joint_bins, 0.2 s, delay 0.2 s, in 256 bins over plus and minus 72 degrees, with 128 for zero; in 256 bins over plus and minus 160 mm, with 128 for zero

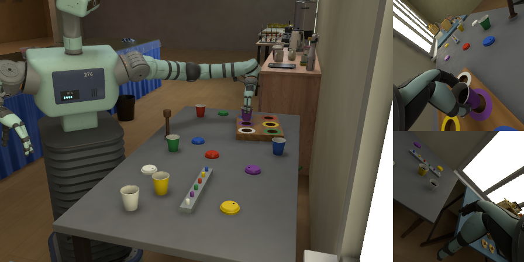R joints 56 72 -22 116 107 -91 43, 511 -236 215, 0 0 -100, 82 57 0, 81, tips 13 -10 103, 18 89 104, 3 90 105. L joints -24 71 53 53 146 -118 -47, 210 719 102, 0 0 -100, -82 57 0, 40, tips 12 -13 104, 20 -65 105, 5 -66 105. Torso joints 186. Base. Camera 1475 -204 575, -83 43 -35, 46 89 0

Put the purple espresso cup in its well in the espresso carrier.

128 128 128 128 128 128 128 255 128 128 128 128 128 128 128 128 128 130 127 126 127 126 129 126 80 128 128 128 128 128 128 128 128 128 128 128 128 128
